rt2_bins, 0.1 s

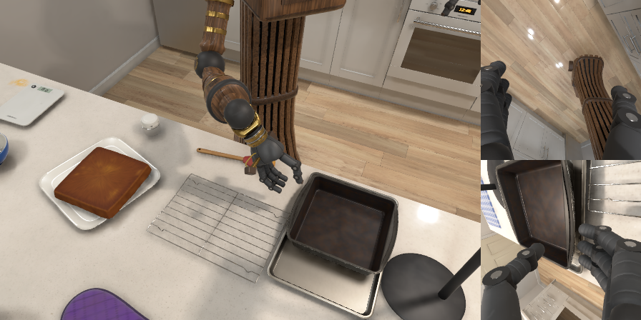R 655 -273 1038, 46 45 -77, -54 -54 -64, 42, tips 0 -31 146, 23 31 148, 0 29 148, -23 31 148. L 435 370 1322, 0 0 -100, 0 -100 0, 126, tips 0 76 145, 23 -74 147, 0 -74 147, -23 -74 147. Camera 1218 -609 1818, -64 22 -74, 33 94 0

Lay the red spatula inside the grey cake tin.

0 128 128 128 128 128 128 28 128 119 127 128 142 123 128 138 126 128 142 121 128 128 128 128 128 128 0 128 128 128 128 128 128 128 128 128 128 128 128
